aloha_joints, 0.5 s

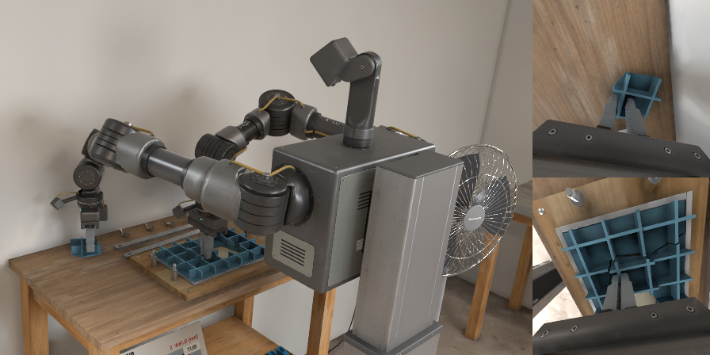R joints 101 -16 -107 90 -70 10 107, 417 99 47, 0 0 -100, 100 -1 0, 3. L joints 98 18 -127 55 -65 25 11, 666 298 26, 0 0 -100, 87 -48 0, 17. Torso joints 711. Base. Camera -739 1078 808, 66 -67 -33, -69 -72 8
[1.709, 0.315, -2.208, 0.952, -1.138, 0.441, 0.188, 0.15, 1.757, -0.282, -1.867, 1.566, -1.227, 0.180, 1.862, 0.03, 0.711, 0.000, 0.000, 0.000]

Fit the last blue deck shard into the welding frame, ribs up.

[1.725, 0.319, -2.206, 0.960, -1.151, 0.446, 0.186, 0.15, 1.757, -0.284, -1.867, 1.566, -1.227, 0.179, 1.863, 0.00, 0.712, 0.000, 0.000, 0.000]
